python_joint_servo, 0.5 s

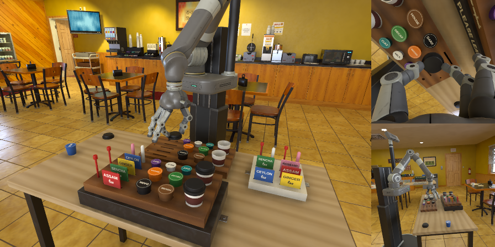R joints -74 38 -51 127 39 45 -8, 426 209 133, 0 -1 -100, 96 -29 1, 42, tips 0 -35 176, 30 100 174, 0 31 178, -30 95 176. Torso joints 847. Base. Camera 1004 790 478, -69 -62 -36, -67 74 1
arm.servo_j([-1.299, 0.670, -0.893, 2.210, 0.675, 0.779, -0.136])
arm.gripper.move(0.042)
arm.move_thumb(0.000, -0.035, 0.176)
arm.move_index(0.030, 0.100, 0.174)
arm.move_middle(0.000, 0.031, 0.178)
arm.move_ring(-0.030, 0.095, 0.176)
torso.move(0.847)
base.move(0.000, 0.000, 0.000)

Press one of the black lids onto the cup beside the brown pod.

arm.servo_j([-1.542, 0.756, -0.886, 2.062, 0.655, 0.881, 0.160])
arm.gripper.move(0.027)
arm.move_thumb(0.000, -0.027, 0.175)
arm.move_index(0.030, 0.095, 0.176)
arm.move_middle(0.000, 0.019, 0.174)
arm.move_ring(-0.030, 0.094, 0.177)
